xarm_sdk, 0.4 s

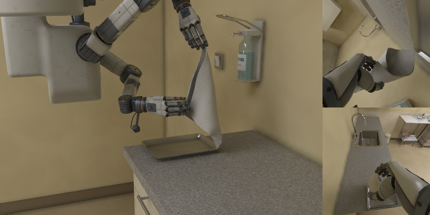R 465 -244 435, 50 -4 -86, -39 -90 -19, 65, tips 15 7 124, 21 87 125, 4 87 125, -12 88 122, -27 89 109. L 380 -248 188, 100 3 5, -3 100 0, 50, tips 15 -14 125, 21 -79 125, 4 -80 126, -12 -80 122, -27 -82 109. Camera -112 -1451 532, 31 92 -26, 95 -32 -1
right.set_servo_cartesian([464.6, -244.5, 434.9, -167.6, -27.9, -29.5])
right.set_gripper_position(577)
right.move_thumb(14.7, 6.7, 124.4)
right.move_index(21.0, 86.8, 125.5)
right.move_middle(4.0, 86.9, 125.4)
right.move_ring(-12.5, 87.6, 121.7)
right.move_little(-27.2, 89.3, 109.2)
left.set_servo_cartesian([380.1, -247.6, 188.2, 5.1, 87.2, 6.6])
left.set_gripper_position(445)
left.move_thumb(15.3, -14.4, 124.6)
left.move_index(21.0, -79.4, 125.4)
left.move_middle(4.0, -79.8, 125.6)
left.move_ring(-12.4, -80.0, 121.6)
left.move_little(-27.4, -81.7, 109.4)

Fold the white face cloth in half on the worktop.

right.set_servo_cartesian([464.4, -244.3, 435.2, -167.7, -27.9, -29.5])
right.set_gripper_position(581)
right.move_thumb(14.6, 6.6, 124.3)
right.move_index(20.2, 87.7, 125.5)
right.move_middle(4.1, 87.4, 125.3)
right.move_ring(-12.5, 87.8, 121.7)
right.move_little(-27.1, 89.3, 109.3)
left.set_servo_cartesian([380.3, -247.3, 188.0, 5.0, 87.2, 6.5])
left.set_gripper_position(141)
left.move_thumb(17.8, -43.0, 122.8)
left.move_index(22.0, -64.8, 125.9)
left.move_middle(4.1, -80.3, 125.3)
left.move_ring(-12.5, -79.6, 121.6)
left.move_little(-27.4, -81.8, 109.1)
